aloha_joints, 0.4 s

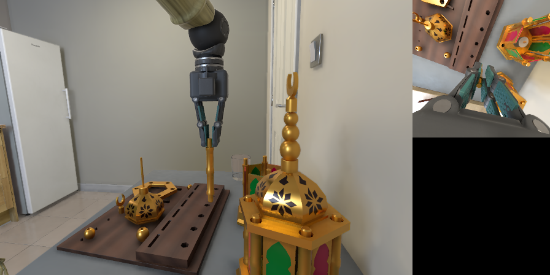R joints 135 29 37 96 -50 -66 -26, 782 -200 254, -1 0 -100, 90 -43 -1, 12. Torso joints 581. Base. Camera 637 -674 334, 27 95 -16, 96 -28 -3
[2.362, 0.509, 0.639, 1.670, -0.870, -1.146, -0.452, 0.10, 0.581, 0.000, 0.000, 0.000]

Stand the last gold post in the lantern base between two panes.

[2.284, 0.399, 0.707, 1.412, -0.802, -1.257, -0.533, 0.07, 0.580, 0.000, 0.000, 0.000]
